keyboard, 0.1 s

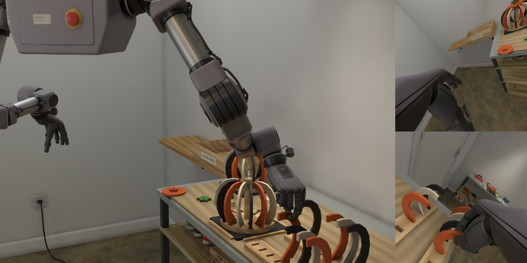R 257 514 1280, 1 100 -2, 48 -2 -88, 4, tips 15 35 124, 21 54 125, 5 54 125, -11 40 66, -27 38 60. L -525 438 1773, 0 100 0, -29 0 -96, 96, tips 15 12 123, 26 -105 124, 5 -106 125, -16 -106 122, -40 -102 103. Base. Camera 697, 0 21 98, 100 0 0

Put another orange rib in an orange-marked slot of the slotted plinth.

R> a1 r8 w9 q2 l1 x4 thumb 1 4 -4 index 0 -3 -2 middle 0 -3 -2 little 0 0 -1
